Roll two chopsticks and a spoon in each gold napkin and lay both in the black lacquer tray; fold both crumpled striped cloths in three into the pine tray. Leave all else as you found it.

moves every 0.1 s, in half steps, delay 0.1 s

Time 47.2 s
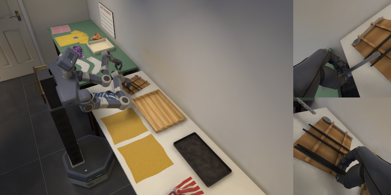C541 R452819651500600501578500563012t515531624i523557625m506557625r490543556l478542551e452789561 L427807711500600500417500444005t515464624i524445625m507444625r489457556l478458551e408784630

R495488432498510500500e513506460 L475506455t503484494
R495488434500510500500e513504458 L475506455500504500500
R495490434500510500500 L475508457500506500500
R496492438498510500500 L476508459
R497492447498508500500 L478504462500504502500
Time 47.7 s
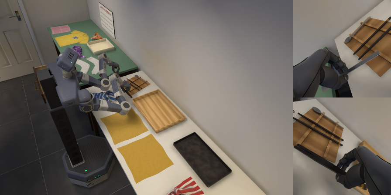C541 R452816633501600501583499556012t515531624i523557625m506557625r490543556l478542551e456791550 L421809700501600500415500448005t516464624i524445626m507444625r489457556l478458551e407788622

R496494455500508502500 L481504466500504502500
R497494461500506502500 L485504471
R497496471498504500500 L487504480500502500500
R497498481 L492502486
R497498491500502500500 L495500493
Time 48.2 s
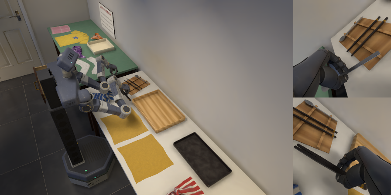C541 R451815623500600500586500551012t515531624i523557625m506557625r490543556l478542551e456794543 L417810693500600500414500450005t516464624i524445626m507444625r489457556l478458551e405792616

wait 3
L498498500
hold
R498498502 L498498502
hold
hold
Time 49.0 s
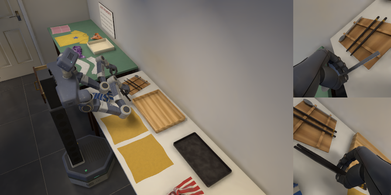C541 R451815622500600500587500550012t515531624i523557625m506557625r490543556l478542551e456794542 L417810692500600500414500450005t516464624i524445626m507444625r489457556l478458551e405792616

Lt501484495i498509497
hold
hold
hold
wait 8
B499499500
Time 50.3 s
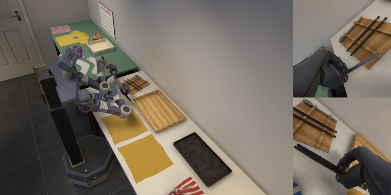C541 R451815622500600500587500550012t515531624i523557625m506557625r490543556l478542551e456794542 L417810692500600500414500450005t515464624i524445626m507444625r489457556l478458551e405792616

hold
B498497500
B497496500
B496494500
B495494500
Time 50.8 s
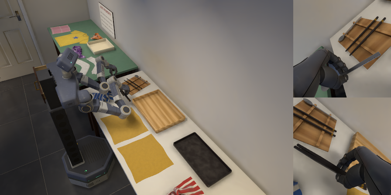C541 R451815621500600500587500550012t515531624i523557625m506557625r490543556l478542551e456794541 L416811691500600500414500450005t515464624i524445626m507444625r489457556l478458551e405792614

B495493500
B494493500
B494492500
B494492500
B494492500
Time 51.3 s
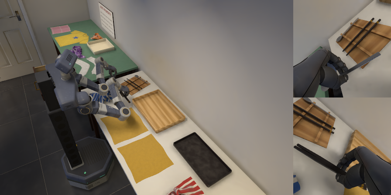C541 R450815616500600500587500550012t515531624i523557625m506557625r490543556l478542551e455794536 L416810686500600500414500450005t515464624i524445626m507444625r489457556l478458551e404792609

B494492500
B494492500
B495492500
B495493500
B495494500
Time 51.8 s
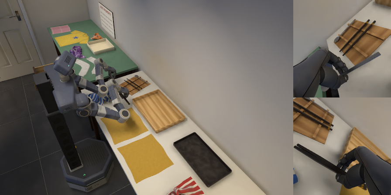C541 R449815610500600500587500550012t515531624i523557625m506557625r490543556l478542551e455794531 L415810680500600500414500450005t515464624i524445626m507444625r489457556l478458551e404792604

B496495500
B497495500
B498496500
B498498500
hold
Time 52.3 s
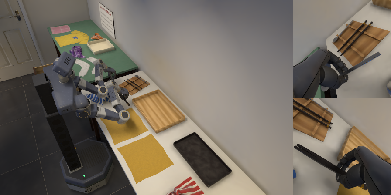C541 R449815607500600500587500550012t515531624i523557625m506557625r490543556l478542551e454794527 L415810677500600500414500450005t515464624i524445626m507444625r489457556l478458551e403792601

hold
B499499500
B498497500
B497495500
B496494500
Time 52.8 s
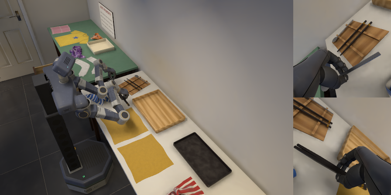C541 R449815607500600500587500550012t515531624i523557625m506557625r490543556l478542551e454794526 L415811676500600500414500450005t515464624i524445626m507444625r489457556l478458551e403792600

B495494500
B495494500
B495493500
B494492500
B494491500
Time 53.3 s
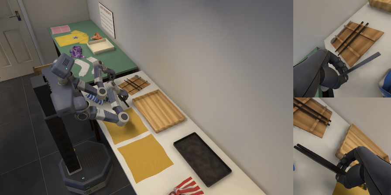C541 R448815602500600500587500550012t515531624i523557625m506557625r490543556l478542551e454794522 L414810672500600500414500450005t515464624i524445626m507444625r489457556l478458551e403792596

Ri499493498 B494491500
B494492500
B494493500
B495493500
B495493500
